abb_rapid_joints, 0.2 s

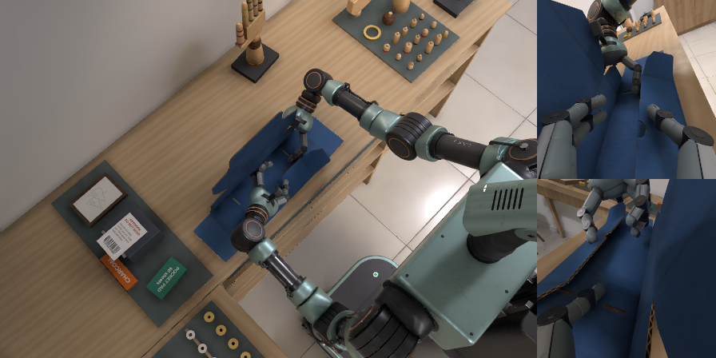R joints 46 -1 35 55 -93 -29, 590 -33 25, -15 83 -54, 92 32 23, 59, tips 0 -38 145, 12 38 146, -12 38 146. L joints 6 -1 97 59 -73 -10, 535 39 61, 39 -83 -40, -85 -16 -49, 54, tips 0 36 146, 12 -35 147, -12 -35 147. Torso joints 682. Base. Camera 158 432 1402, 27 -26 -93, -71 -71 -1
T_ROB_R: MoveAbsJ [46.0,-1.1,34.8,55.3,-93.0,-28.9], vmax, fine, tool0;
T_ROB_R: g_MoveTo 58.7;
T_ROB_R: Set_thumb [0.0,-37.9,144.8];
T_ROB_R: Set_index [11.5,37.6,146.4];
T_ROB_R: Set_middle [-11.5,38.2,146.2];
T_ROB_L: MoveAbsJ [5.8,-0.8,96.7,59.1,-73.3,-10.2], vmax, fine, tool0;
T_ROB_L: g_MoveTo 54.2;
T_ROB_L: Set_thumb [0.0,36.2,145.6];
T_ROB_L: Set_index [11.5,-35.5,146.5];
T_ROB_L: Set_middle [-11.5,-34.9,146.8];
Set_torso [682.1];
Set_base [0.0,0.0,0.0];

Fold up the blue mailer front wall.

T_ROB_R: MoveAbsJ [44.7,-1.1,34.8,54.8,-91.7,-30.6], vmax, fine, tool0;
T_ROB_R: g_MoveTo 74.5;
T_ROB_R: Set_thumb [0.0,-56.0,145.7];
T_ROB_R: Set_index [11.5,32.4,145.8];
T_ROB_R: Set_middle [-11.5,37.7,146.5];
T_ROB_L: MoveAbsJ [2.7,-0.1,102.8,58.5,-74.0,-8.5], vmax, fine, tool0;
T_ROB_L: g_MoveTo 58.6;
T_ROB_L: Set_thumb [0.0,41.4,147.3];
T_ROB_L: Set_middle [-11.5,-34.5,146.8];
Set_torso [680.8];
